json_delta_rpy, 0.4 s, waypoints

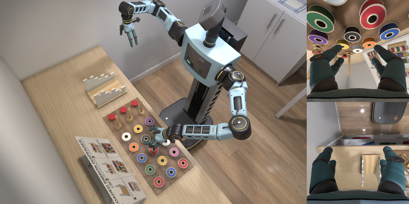R 296 -454 289, 0 0 -100, 0 100 0, 112, tips 19 -66 131, 19 66 131, -19 66 131, -19 -66 131. L 545 147 109, 41 -47 -78, 78 62 3, 72, tips 19 44 131, 19 -44 131, -19 -44 131, -19 44 131. Base. Camera 860 524 1333, -33 -40 -86, -81 59 4

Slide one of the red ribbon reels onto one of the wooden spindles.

{"right": {"position": {"x": -0.2, "y": 0.7, "z": 0.1}, "rotation": {"roll": -0.1, "pitch": 0.0, "yaw": 0.0}}, "left": {"position": {"x": 7.9, "y": 32.9, "z": -15.2}, "rotation": {"roll": -2.1, "pitch": 1.0, "yaw": 6.3}, "grip": 0.65, "thumb": {"thumb_x": 0.0, "thumb_y": 0.4, "thumb_z": 0.3}, "index": {"index_x": 0.0, "index_y": -0.4, "index_z": -0.3}, "middle": {"middle_x": 0.0, "middle_y": -0.4, "middle_z": -0.3}, "ring": {"ring_x": 0.0, "ring_y": -0.1, "ring_z": -0.2}}, "base": {"forward": 0.0, "left": 0.1, "turn_left": 0.0}}
